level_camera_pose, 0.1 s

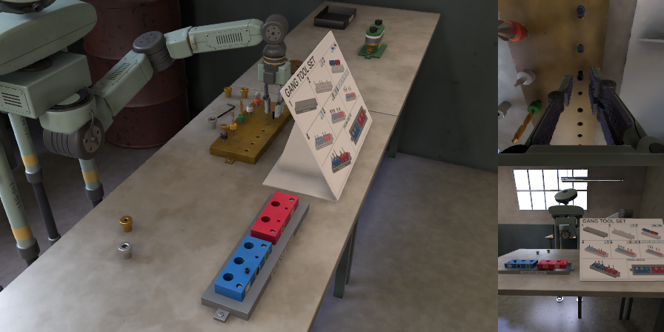R 66 703 1344, 0 100 0, 91 0 -41, 24. Base. Camera 767, -1 56 83, 100 1 0
R517676586500600500591500459024 B500500500

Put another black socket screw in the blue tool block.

R517677586500600500591500459024
